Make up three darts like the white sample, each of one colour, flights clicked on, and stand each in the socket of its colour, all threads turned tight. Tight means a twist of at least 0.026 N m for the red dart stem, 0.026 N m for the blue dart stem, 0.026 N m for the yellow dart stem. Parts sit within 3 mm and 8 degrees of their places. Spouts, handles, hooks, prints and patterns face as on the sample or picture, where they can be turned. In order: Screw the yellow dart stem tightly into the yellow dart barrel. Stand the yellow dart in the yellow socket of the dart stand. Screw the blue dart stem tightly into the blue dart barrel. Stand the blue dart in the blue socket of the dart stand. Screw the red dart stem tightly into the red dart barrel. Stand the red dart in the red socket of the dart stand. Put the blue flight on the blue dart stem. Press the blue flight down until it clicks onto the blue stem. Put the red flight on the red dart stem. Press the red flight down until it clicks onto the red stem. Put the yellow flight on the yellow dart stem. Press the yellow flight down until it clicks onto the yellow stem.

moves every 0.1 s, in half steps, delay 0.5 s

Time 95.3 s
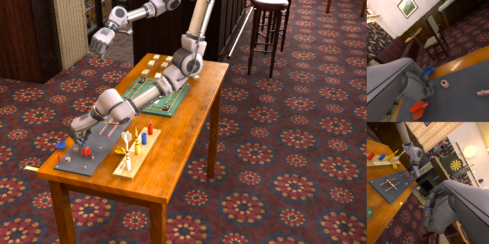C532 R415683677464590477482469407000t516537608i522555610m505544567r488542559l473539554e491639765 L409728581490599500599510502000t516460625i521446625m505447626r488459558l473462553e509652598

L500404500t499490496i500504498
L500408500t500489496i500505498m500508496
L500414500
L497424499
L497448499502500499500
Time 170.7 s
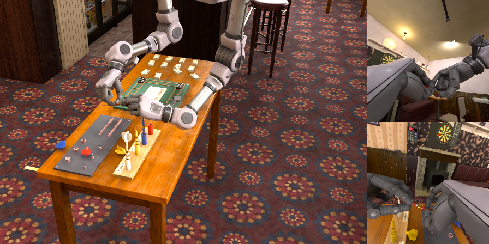C532 R442689581522587457434481428000t515537608i521554610m505545562r488543556l472540551e492654687 L454684577411525538542579545000t515461624i521449625m505446625r488457556l472460551e551655618

hold
hold
L498500501476508511500
L498502501450518523500
L498502497429526535500t500492497i500504499
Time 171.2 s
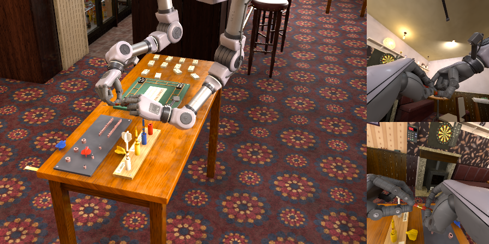C532 R442690581522587457434481428000t515537608i521554610m505545562r488543556l472540551e492654687 L453684577411525539542579545000t515461624i521449625m505446625r488457556l472460551e550655618

L498504497415530542500t500491496m500505497
L498504497408534546500t500489496i500505498
L498502497405536545500t500490496
L498502497407534544500t500490497
L499502498407536547500
L498502497408534546500
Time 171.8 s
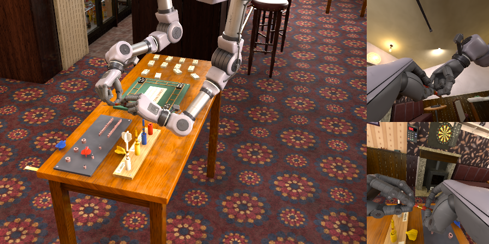C532 R442690581522587457434481428000t515537608i521554610m505545562r488543556l472540551e492654687 L453684578412524541532594514000t515461624i521449625m505446625r488457556l472460551e545655608

L498500497407534544500
L498500497407534544500
L498500497407534544500
L498500497405534545500
L498498497405534545500
